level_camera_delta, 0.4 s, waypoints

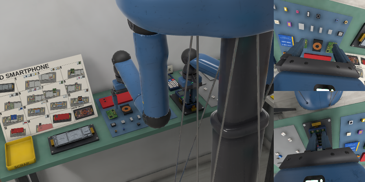R 156 959 1281, -1 100 0, -94 -1 -34, 19. L -129 923 1244, 0 100 0, -94 0 -34, 94. Base. Camera 1006, -5 57 82, 100 9 0

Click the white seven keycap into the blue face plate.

R508489501499498499501 L500500500 B500500500
